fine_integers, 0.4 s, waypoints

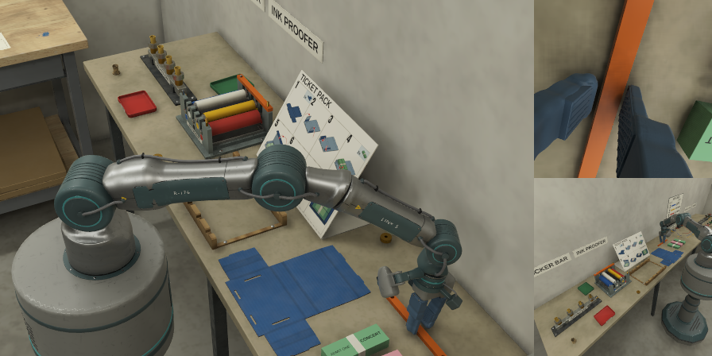R 634 -394 19, -15 0 -99, -99 0 15, 24. Base. Camera -158 -1248 1324, 35 71 -61, 90 -45 -1
63386,-39415,1899,21453,-21377,-1584,2391,0,0,0

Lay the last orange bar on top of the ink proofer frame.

63333,-39360,972,21463,-21392,-1623,2391,0,-35,-1
